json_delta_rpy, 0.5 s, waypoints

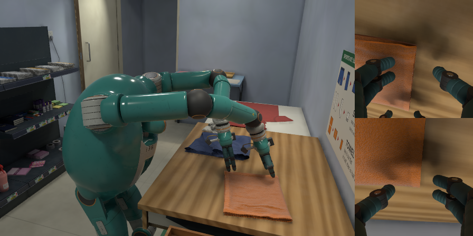R 625 80 906, 40 7 -91, -20 98 -1, 53, tips 0 -35 145, 12 34 147, -12 34 146. L 466 72 904, 28 -8 -96, -17 98 -13, 53, tips 0 36 145, 12 -34 147, -12 -34 147. Base. Camera 544 -1020 1476, -26 91 -33, 96 29 3

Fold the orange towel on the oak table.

{"right": {"position": {"x": 7.5, "y": 12.6, "z": -3.6}, "rotation": {"roll": 0.7, "pitch": 0.7, "yaw": -3.3}, "thumb": {"thumb_x": 0.0, "thumb_y": -0.4, "thumb_z": -0.1}, "index": {"index_x": 0.0, "index_y": 0.1, "index_z": -0.1}, "middle": {"middle_x": 0.0, "middle_y": 0.1, "middle_z": -0.1}}, "left": {"position": {"x": 1.7, "y": -0.9, "z": -2.7}, "rotation": {"roll": 0.9, "pitch": 0.3, "yaw": -1.5}, "thumb": {"thumb_x": 0.0, "thumb_y": 0.1, "thumb_z": 0.0}, "index": {"index_x": 0.0, "index_y": 0.2, "index_z": -0.1}, "middle": {"middle_x": 0.0, "middle_y": -0.4, "middle_z": -0.1}}, "base": {"forward": 0.2, "left": -0.2, "turn_left": 0.0}}
